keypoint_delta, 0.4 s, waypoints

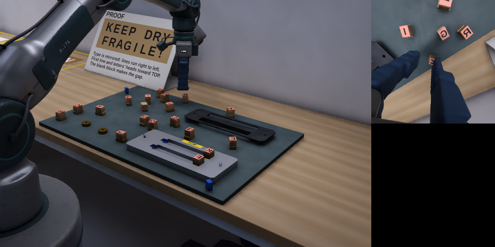R -2 448 1293, -1 100 -2, 0 2 100, 28. Base. Camera 523, 1 41 91, 100 -1 0

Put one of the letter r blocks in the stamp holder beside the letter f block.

R498513514502500503500499503 B500500500
